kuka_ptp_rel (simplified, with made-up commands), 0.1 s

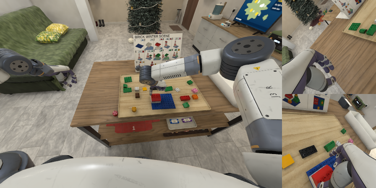R joints 100 10 -118 94 71 -89 136, 555 -60 877, 0 0 -100, 64 -76 0, 53, tips 15 1 125, 15 96 126, 6 43 75, -10 40 66, -21 39 60. L joints 62 95 -59 116 84 -55 15, 469 429 991, 0 0 -100, -99 17 0, 16, tips 15 -31 124, 24 -62 126, 6 -62 125, -10 -40 66, -22 -39 60. Torso joints 660. Base. Head 5 51. Camera 125 7 1365, 62 6 -78, 9 -100 0

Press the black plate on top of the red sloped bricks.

R: PTP_REL {A1 -0.86, A2 1.45, A3 1.01, A4 0.37, A5 -2.96, A6 1.39, A7 -4.32}
R: GRIP(42.6)
R: SET_thumb({thumb_x 0.1, thumb_y 4.5, thumb_z -4.8})
R: SET_index({index_x 0.0, index_y -3.7, index_z -4.1})
L: PTP_REL {A1 0.01, A2 -0.07, A3 0.03, A4 -0.02, A5 -0.03, A6 -0.08, A7 0.03}
